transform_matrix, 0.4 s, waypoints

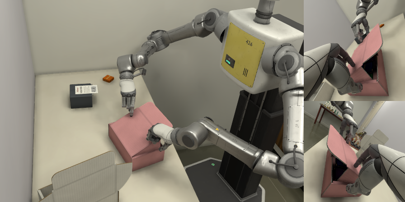R 554 -162 120, 10 33 -94, 37 86 34, 33, tips 13 17 134, 16 86 136, 7 47 80, -11 44 71. L 550 70 120, 11 -32 -94, -41 85 -34, 32, tips 13 -18 134, 16 -85 135, 7 -47 80, -11 -44 71. Base. Camera 1072 908 1037, -41 -70 -58, -89 46 7
right matrix: -0.924 0.371 0.095 0.554 0.381 0.865 0.328 -0.162 0.039 0.339 -0.940 0.120; gripper: 0.033; thumb: 0.013 0.017 0.134; index: 0.016 0.086 0.136; middle: 0.007 0.047 0.080; ring: -0.011 0.044 0.071
left matrix: -0.905 -0.411 0.111 0.550 -0.424 0.846 -0.325 0.070 0.039 -0.341 -0.939 0.120; gripper: 0.032; thumb: 0.013 -0.018 0.134; index: 0.016 -0.085 0.135; middle: 0.007 -0.047 0.080; ring: -0.011 -0.044 0.071
base: 0.000 0.000 0.000

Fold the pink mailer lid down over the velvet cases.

right matrix: -0.970 0.237 0.047 0.547 0.242 0.949 0.204 -0.169 0.004 0.210 -0.978 0.097; gripper: 0.031; index: 0.016 0.081 0.136; middle: 0.006 0.047 0.082
left matrix: -0.958 -0.281 0.061 0.543 -0.288 0.937 -0.199 0.077 -0.001 -0.209 -0.978 0.097; index: 0.016 -0.083 0.135
